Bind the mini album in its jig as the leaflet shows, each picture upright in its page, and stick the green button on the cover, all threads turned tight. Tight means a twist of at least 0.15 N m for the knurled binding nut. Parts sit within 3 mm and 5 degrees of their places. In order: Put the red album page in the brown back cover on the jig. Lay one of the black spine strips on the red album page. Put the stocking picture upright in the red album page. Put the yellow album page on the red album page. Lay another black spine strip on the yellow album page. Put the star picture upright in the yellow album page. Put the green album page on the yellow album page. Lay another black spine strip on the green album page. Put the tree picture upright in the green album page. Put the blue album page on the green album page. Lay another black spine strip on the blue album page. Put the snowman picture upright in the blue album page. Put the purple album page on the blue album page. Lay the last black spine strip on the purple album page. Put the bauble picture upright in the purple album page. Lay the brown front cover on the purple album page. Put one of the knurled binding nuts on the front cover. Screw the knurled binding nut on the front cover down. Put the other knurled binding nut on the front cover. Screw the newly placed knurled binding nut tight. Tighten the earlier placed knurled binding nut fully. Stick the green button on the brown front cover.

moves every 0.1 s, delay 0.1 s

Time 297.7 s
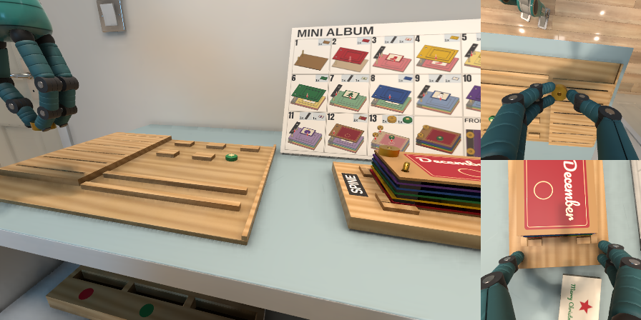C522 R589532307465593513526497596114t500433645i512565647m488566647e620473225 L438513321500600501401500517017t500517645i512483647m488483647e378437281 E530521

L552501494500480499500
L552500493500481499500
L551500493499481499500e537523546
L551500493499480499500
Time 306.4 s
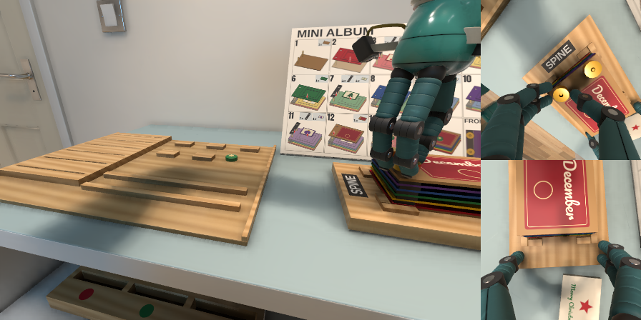C522 R589532307464593512526497596114t500434645i512565647m488565646e620473225 L547523310500600500574500567029t500524646i512479646m488479646e475467323 E530521

L500500501499445500500i500499500
L500500501499445500500t500499500
Rt500503502 L500500500499445500500e500498500
L501501500499445500500
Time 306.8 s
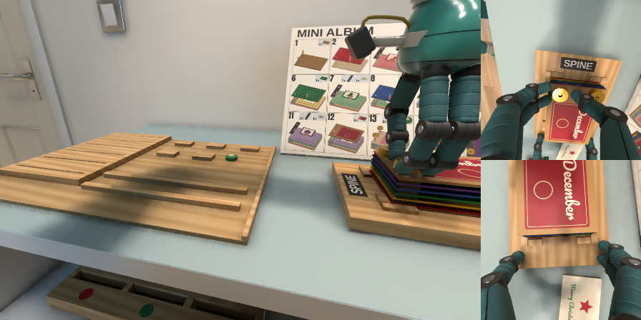C522 R589532307464593512526497596114t500434645i512565647m488565646e620473225 L547523310500600500500500600029t500524646i512478646m488478646e475466324 E530521

L500500500499445500500
L500500500499445500500
Rt500502500 L500500500499445500500e500498500
L500501500499445500500
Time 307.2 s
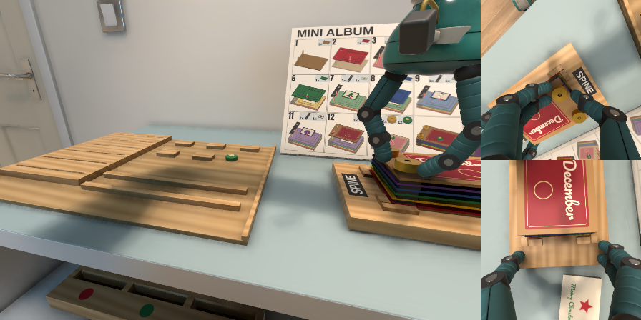C522 R589532307464593512526498597113t500434646i512565647m488565647e620473225 L547523310500600500426500568029t500524646i512478646m488478646e475466324 E530521

L500500500499445500500
L500500500499445500500e500498500
L501500500499445500500
L501500500499445499500
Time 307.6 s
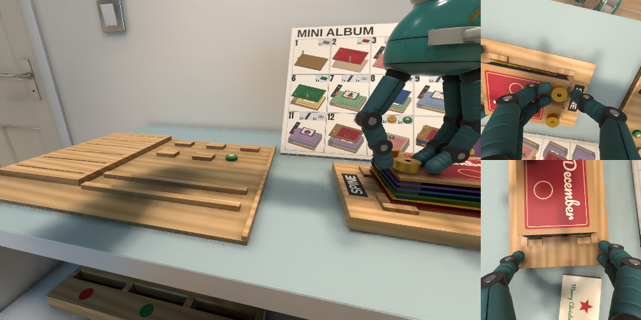C522 R589532307464593512526497596113t500434646i512565647m488565647e620473225 L547523310500600500400500491029t500524646i512478646m488478646e475465323 E530521

L500501500499445500500
L500500500499445500500e500498500
L501500500499445500500
Rt500502500 L501500500499444500500
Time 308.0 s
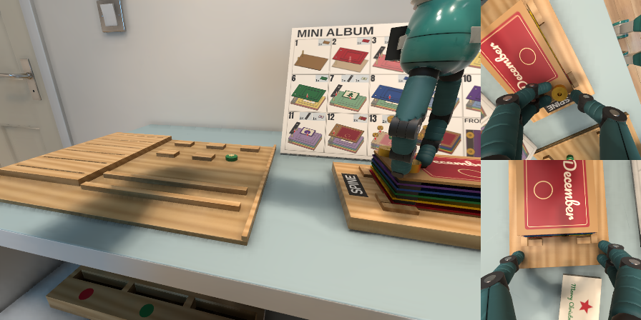C522 R589532307464593512526497596113t500434646i512565647m488565647e620473225 L547523310500600500440500420029t500524646i512478646m488478646e475465323 E530521

L500501500499444500500e500498500
L500501500499445500500
L501500500499445500500
L501501500499445500500
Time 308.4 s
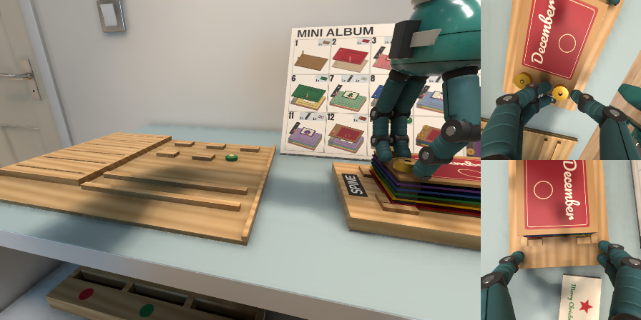C522 R589532307465593512526497596114t500434645i512565647m488565647e620473225 L547523310500600500519500402029t500524646i512478646m488478646e475465324 E530521

Rt500502501 L501500501499445500500e500497500
L501500501499445500500
L500500500500449500500
L500501500500468500500
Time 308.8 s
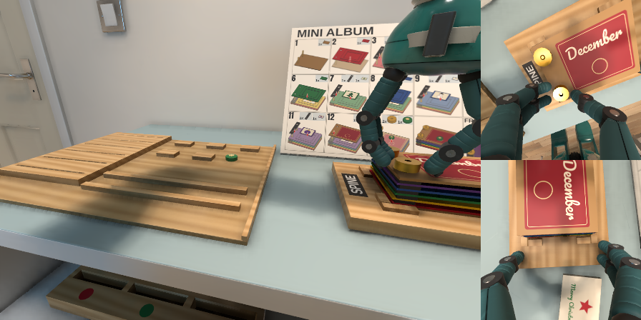C522 R589532307464593512526497596114t500434645i512565647m488565647e620473225 L548523310500600500584500446029t500524646i512478646m488478646e475465323 E530521

Rt500502501
hold
hold
Lt500494500i500504500m500505500
hold
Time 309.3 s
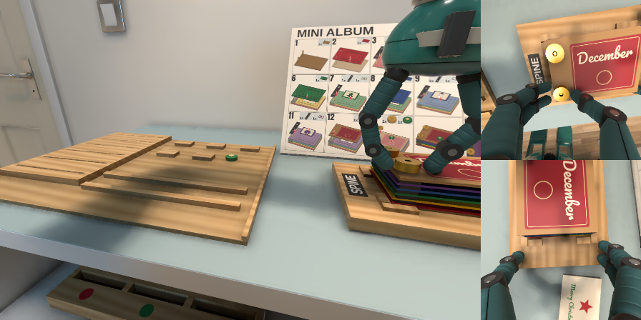C522 R589532307464593512526497596114t500434646i512565647m488565647e620473225 L548523310500600500589500454027t500522646i512478646m488479646e475465323 E530521

Lt500494500i500504500
L500500500t500500499i500504500m500505500
Lt500501499i500504500m500505500
Li500504500m500505500
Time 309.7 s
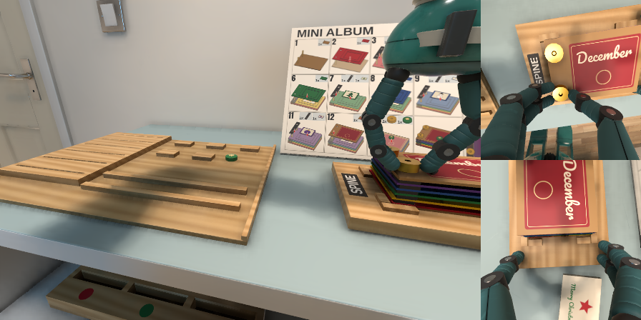C522 R589532307464593512526497596114t500434646i512565647m488565647e620473225 L548523310500600500589500454020t500520646i512483646m488484647e475465323 E530521

Li500505500m500505500
Li500499500m500501500
Rm500500501 Lt500496499i500501499m500502499
L501500500t500493498i500503498m500503498
L501500500500512500500t500494498
L501500500500534500500t500496499i500503499m500503499
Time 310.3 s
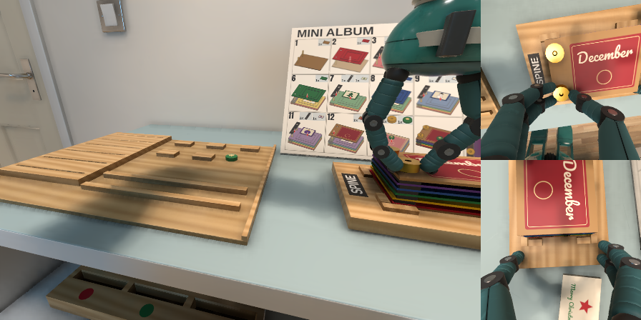C522 R589532307465593512526497596114t500434646i512565647m488565647e620473225 L548523310500600500588500452017t500520645i512485646m488487646e475465324 E530521

Rm500500499 L500500500501550500500e500499500
L500500500501555500500i500504499
L501500500501555500500t500496499m500503499
L501500500501555500500i500505499
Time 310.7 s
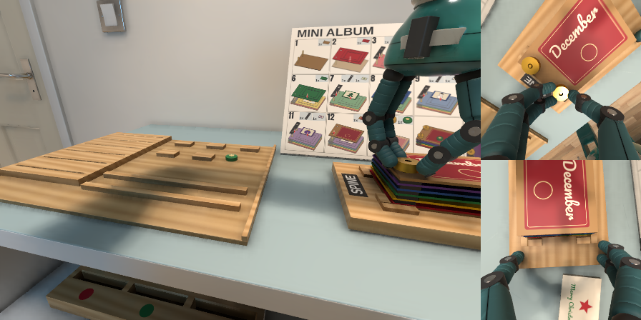C522 R589532307464593512526497596114t500434646i512565647m488565646e620473225 L548523310500600500524500403016t500519645i512484646m488487646e475465323 E530521

L500500500501555500500e500499500
L500500500501555501500
L500500500501556501500
L500500500500556500500i500505498
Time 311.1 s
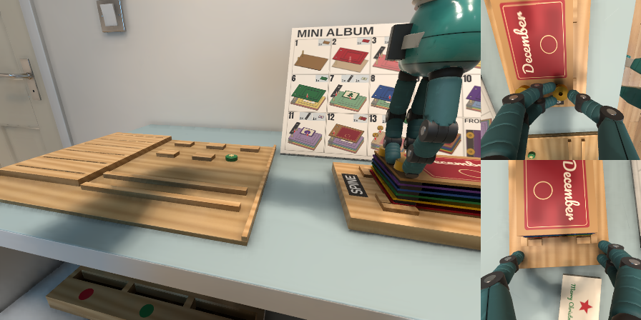C522 R589532307464593512526497596114t500434646i512565647m488565646e620473225 L548523310500600500444500417016t500518645i512484647m488487646e475465323 E530521

L500500500500555500500e499499500
L500500500501555500500
L500500499501556500500
L500500499501556500500
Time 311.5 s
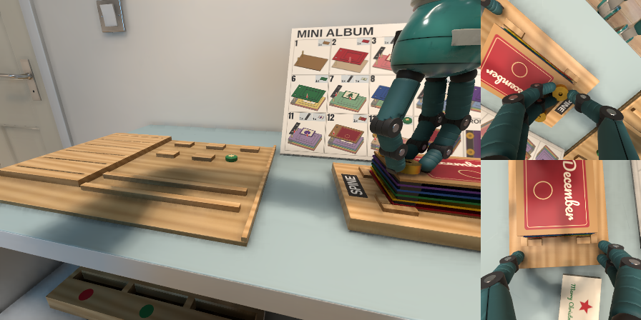C522 R589532307464593512526497596114t500434646i512565647m488565646e619473225 L548523310500600500401500486016t500518645i512484646m488487646e475466323 E530521

L500500500501555500500
L500500500501555500500e500498500
L499500500501555501500
L499499500501556501500
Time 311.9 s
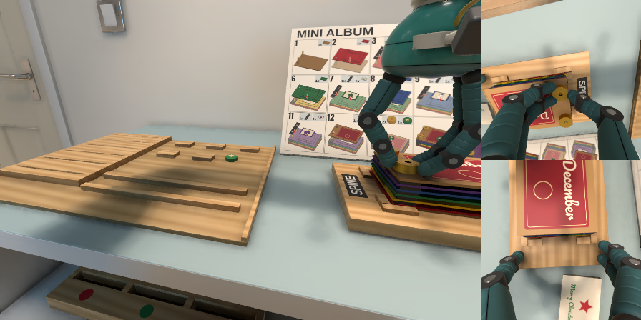C522 R589532307464593512526497596114t500434646i512565647m488565646e619473225 L548523310500600500423500564016t500518645i512485646m488487646e475466323 E530521

L500500500501556500500
L500500500501555500500
L499499500501555500500e500498501
L499500500501555500500
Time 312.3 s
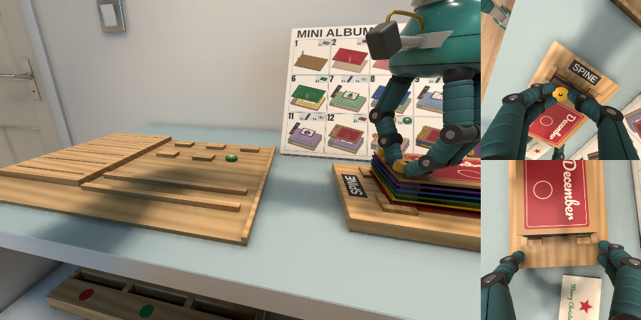C522 R589532307464593512526497596114t500434646i512565647m488565646e619473225 L548523310500600500486500599016t500519645i512485646m488487646e475467323 E530521

L500500500501555500500
L500499501501555501500
L500500501501556500500e499497500
Rt500501500 L500500501501556500500
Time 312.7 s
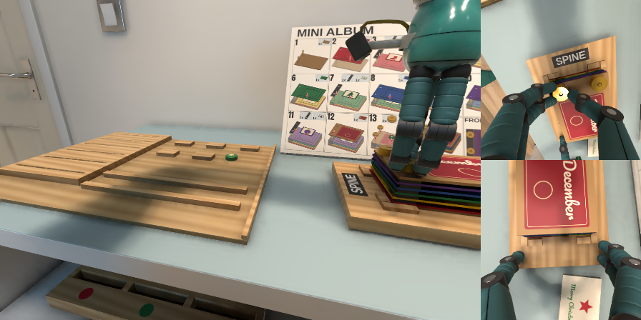C522 R589532307464593512526497596114t500434646i512565647m488565646e620472225 L548523310500600500572500570016t500519645i512485646m488487646e475466323 E530521

L500499501501555500500
L500500500501555500500
L500500500501543500500
L500500500501521500500
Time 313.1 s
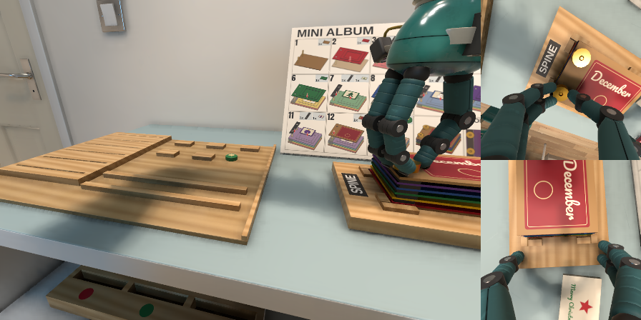C522 R589532307464593512526497596114t500434645i512565647m488565646e620473225 L548523310500600500600500501016t500519645i512485646m488487646e475467323 E530521

hold
hold
Lt500497499i500503499
L500499501500498500500t500499500i500501500m500501500
Rt500502501 L500499501499496500500t500501500i500499500m500499500
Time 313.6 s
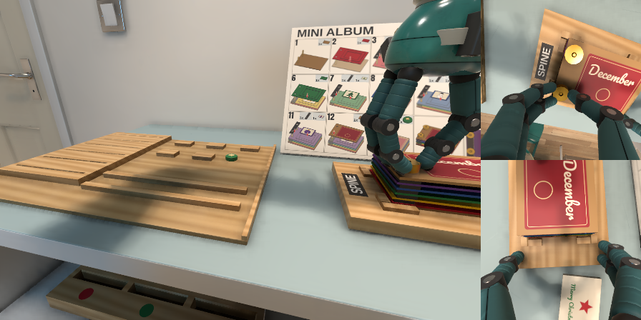C522 R589532307464593512526497596114t500434645i512565647m488565646e620473225 L548523310500600500600500497016t500519645i512485646m488487646e475467323 E530521

L501500500499491500500t500502500i500498500m500498500
L501500500500473500500t500503500i500496500m500496500e500497500
L500500500500455500500t500504500i500495500m500496500
L500500500499447500500t500502500
